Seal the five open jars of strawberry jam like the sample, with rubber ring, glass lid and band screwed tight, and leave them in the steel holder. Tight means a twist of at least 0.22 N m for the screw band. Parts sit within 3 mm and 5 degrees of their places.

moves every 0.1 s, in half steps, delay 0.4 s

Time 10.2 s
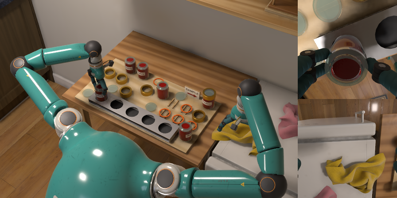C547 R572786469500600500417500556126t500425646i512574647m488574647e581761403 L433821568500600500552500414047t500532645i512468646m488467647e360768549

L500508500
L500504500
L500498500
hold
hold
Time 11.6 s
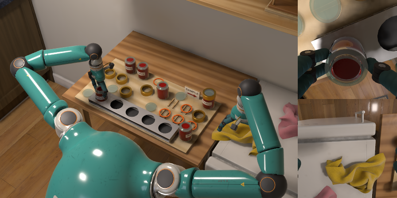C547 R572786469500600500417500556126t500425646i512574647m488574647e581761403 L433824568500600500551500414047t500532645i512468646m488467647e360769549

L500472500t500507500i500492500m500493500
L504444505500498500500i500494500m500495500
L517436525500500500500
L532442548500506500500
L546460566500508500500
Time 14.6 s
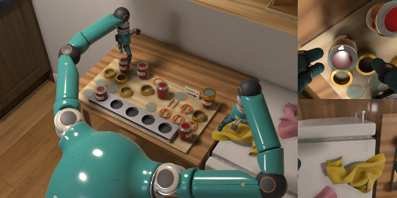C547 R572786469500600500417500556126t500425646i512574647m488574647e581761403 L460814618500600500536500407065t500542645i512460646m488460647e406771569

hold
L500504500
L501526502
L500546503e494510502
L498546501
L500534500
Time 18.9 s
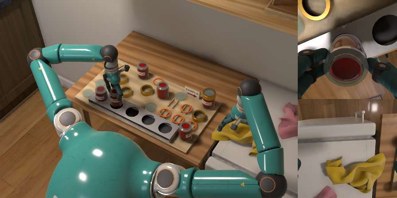C547 R572787469500600500417500556126t500425646i512574647m488574647e581761403 L451817555500600500550500414048t500532645i512467646m488467646e376766559

L496504501
L496506501
L498510501
L500510500
L502510499
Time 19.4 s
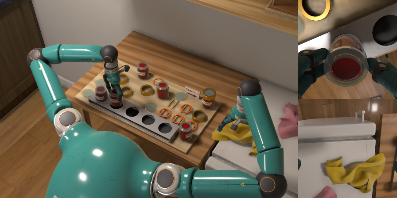C547 R572786469500600500417500556126t500425646i512574647m488574647e581761403 L451817555500600500550500414048t500532645i512467646m488467646e376766559

L500510500
L500510500
L500508500
L500508500
L500510500
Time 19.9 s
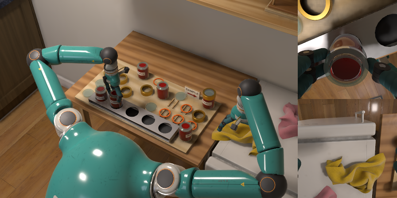C547 R572786469500600500417500556126t500425646i512574647m488574647e581761403 L450820555500600500550500414048t500532645i512467646m488467646e375767559

L500510500
L500510500
L499508498
hold
L500498500
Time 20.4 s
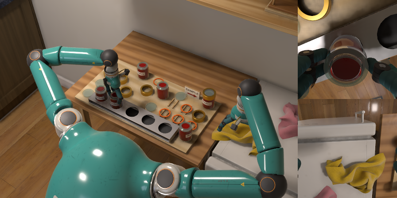C547 R572786469500600500417500556126t500425646i512574647m488574647e581761403 L450823555500600500550500414048t500532645i512467646m488467646e375768559

hold
hold
hold
hold
hold
L500500500500502500500t500475492i500521495m500520495
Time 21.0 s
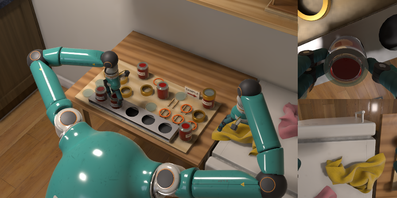C547 R572786469500600500417500556126t500425646i512574647m488574647e581761403 L450825555500600500550500414048t500532645i512467646m488467646e375768559

Lt500491498i500507499m500507499
L500500500500502500500t500501500i500499500m500499500
Lt500502500i500498500m500498500
Lt500503500i500497500m500497500
L502496499t500503500i500496500m500496500
L500472500500498500500t500507500i500494500m500493500
L502444503i500496500m500495500
L514434525500498500500
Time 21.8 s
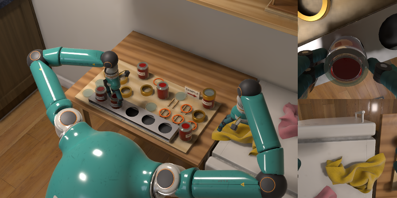C547 R572786469500600500417500556126t500425646i512574647m488574647e581761403 L450825555500600500549500413053t500535645i512465646m488466646e375768559

L529440548
L540458568
L547474580
L550486585e559498521
L551492587e562496518
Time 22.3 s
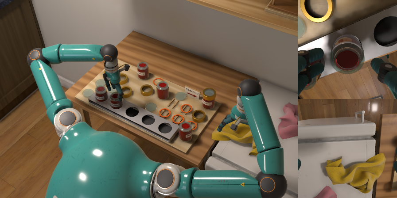C547 R571786469500600500417500556126t500425646i512574647m488574647e581761403 L452815557501600500550500414065t500542645i512460646m488459646e377766560

L551496587
L551502587
L550508585
L549514583
L543520576
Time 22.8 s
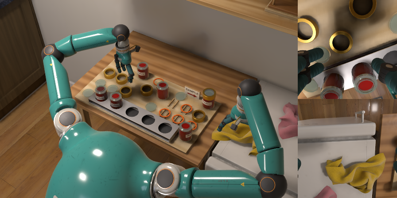C547 R572786469500600500417500556126t500425646i512574647m488574647e581761403 L464808578500600499550499414066t500542645i512460646m488459646e392766565

L537528565503500500500
L524532542
L512532519
L502520506
hold
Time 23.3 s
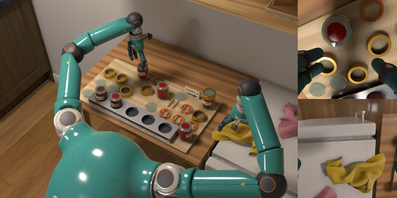C547 R572787469500600500417500556126t500425646i512574647m488574647e581761403 L477810601500600499550499414066t500542645i512460646m488459646e412769569

hold
hold
L501526502
L501550502
L498550501
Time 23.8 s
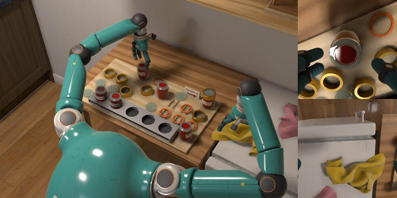C547 R571786469500600500417500556126t500425646i512574647m488574647e581761403 L481816607500600500550500414066t500542645i512460646m488459646e417772570

L500536500e494510502
L500520500e497498500
L500504500e497500500
Le500498500
hold
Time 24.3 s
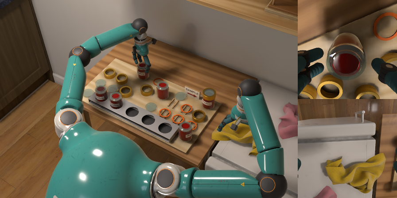C547 R572787469500600500417500556126t500425646i512574647m488574647e581761403 L481823607500600500550500414066t500542645i512460646m488459646e416775570

hold
Lt500495500i500504500m500504500
Lt500488500i500512500m500512500
Lt500488500i500512500m500512500
Lt500496500i500503500m500503500
